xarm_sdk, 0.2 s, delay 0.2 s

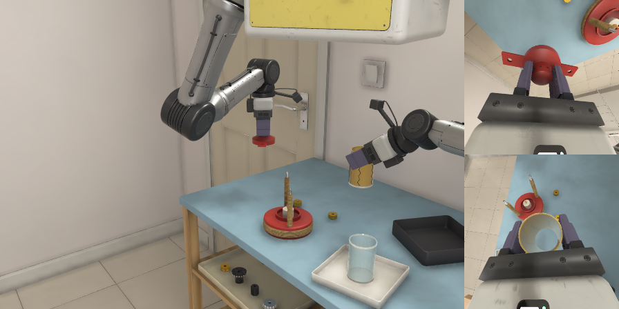R 251 73 218, -4 83 -55, 100 4 -1, 57. L 276 401 224, 0 0 -100, -78 -62 0, 32. Base. Camera -713 -417 598, 68 65 -33, 69 -73 -3
right.set_servo_cartesian([251.3, 73.0, 217.5, -179.4, -56.4, 91.9])
right.set_gripper_position(517)
left.set_servo_cartesian([275.8, 401.0, 223.7, 179.8, -0.1, -51.7])
left.set_gripper_position(290)
base.move(0.0, 0.0, 0.0)

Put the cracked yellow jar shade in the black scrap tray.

right.set_servo_cartesian([297.2, -16.3, 205.0, -180.0, -56.2, 74.3])
right.set_gripper_position(483)
left.set_servo_cartesian([275.8, 401.1, 223.6, 179.9, 0.0, -51.7])
left.set_gripper_position(220)
